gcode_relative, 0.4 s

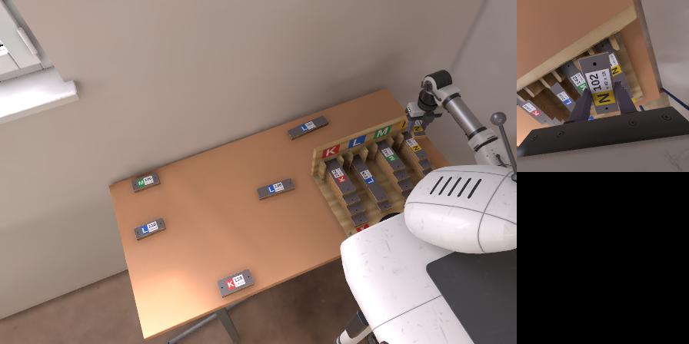R 633 -382 208, 0 0 -100, -26 -97 0, 41. Base. Camera 11 433 1322, 51 -17 -84, -38 -93 -5

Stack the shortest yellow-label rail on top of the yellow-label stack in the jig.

G91 G1 X-27.4 Y-24.4 Z-43.3 A0.0 B-0.1 C11.9 S31.0
